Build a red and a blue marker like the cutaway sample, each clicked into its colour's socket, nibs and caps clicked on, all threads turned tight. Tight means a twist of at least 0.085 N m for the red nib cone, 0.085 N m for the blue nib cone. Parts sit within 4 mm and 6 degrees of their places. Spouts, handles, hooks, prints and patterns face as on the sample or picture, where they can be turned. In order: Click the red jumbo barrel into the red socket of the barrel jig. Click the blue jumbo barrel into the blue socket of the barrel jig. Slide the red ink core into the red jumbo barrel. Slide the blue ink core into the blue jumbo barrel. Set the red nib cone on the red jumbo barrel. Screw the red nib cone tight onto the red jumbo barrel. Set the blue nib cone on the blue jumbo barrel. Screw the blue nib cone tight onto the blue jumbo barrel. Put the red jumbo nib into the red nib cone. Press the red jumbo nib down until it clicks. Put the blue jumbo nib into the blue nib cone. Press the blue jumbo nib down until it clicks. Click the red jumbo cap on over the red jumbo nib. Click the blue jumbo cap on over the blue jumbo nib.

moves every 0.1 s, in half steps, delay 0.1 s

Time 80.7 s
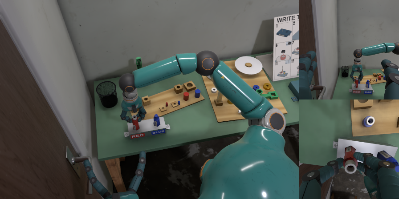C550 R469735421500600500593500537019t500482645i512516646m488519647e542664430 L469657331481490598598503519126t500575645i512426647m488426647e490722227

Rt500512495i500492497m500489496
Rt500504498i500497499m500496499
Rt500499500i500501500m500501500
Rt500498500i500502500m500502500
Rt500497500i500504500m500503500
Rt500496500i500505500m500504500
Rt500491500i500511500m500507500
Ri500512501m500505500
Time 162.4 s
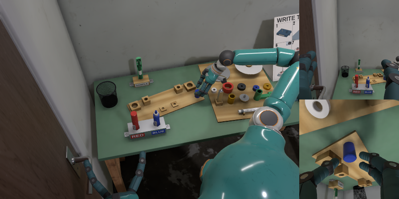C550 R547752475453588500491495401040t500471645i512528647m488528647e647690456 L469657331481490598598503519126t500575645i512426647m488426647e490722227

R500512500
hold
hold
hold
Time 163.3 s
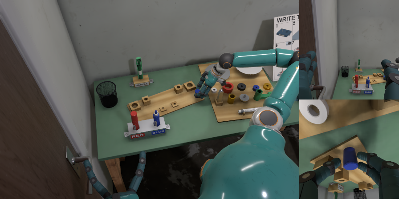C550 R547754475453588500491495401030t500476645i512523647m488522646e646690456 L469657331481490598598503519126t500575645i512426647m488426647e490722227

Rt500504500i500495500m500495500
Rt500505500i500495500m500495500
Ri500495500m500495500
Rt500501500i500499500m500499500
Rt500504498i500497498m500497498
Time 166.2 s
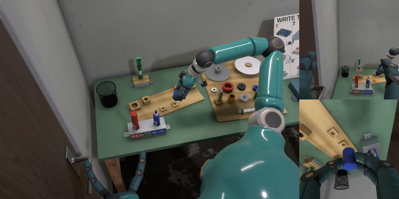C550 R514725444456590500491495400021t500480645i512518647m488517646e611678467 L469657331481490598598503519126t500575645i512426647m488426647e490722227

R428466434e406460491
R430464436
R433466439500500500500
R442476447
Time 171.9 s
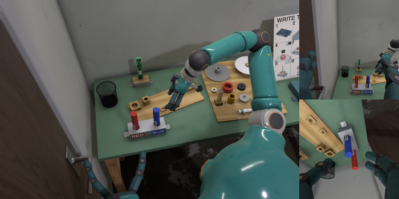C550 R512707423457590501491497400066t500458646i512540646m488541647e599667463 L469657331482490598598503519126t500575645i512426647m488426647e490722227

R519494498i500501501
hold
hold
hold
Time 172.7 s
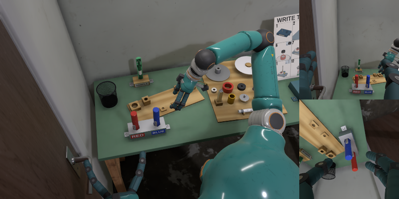C550 R515706423458591501491497400066t500458646i512541647m488541647e601667463 L469657331481490598598503519126t500575645i512426647m488426647e490722227

hold
hold
hold
hold
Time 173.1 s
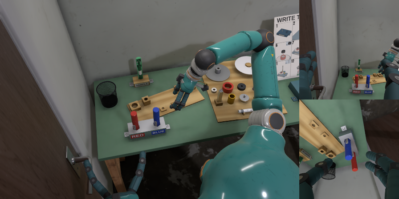C550 R515706423458591501491497400066t500458646i512541647m488541647e601667463 L469657331481490598598503519126t500575645i512426647m488426647e490722227

done
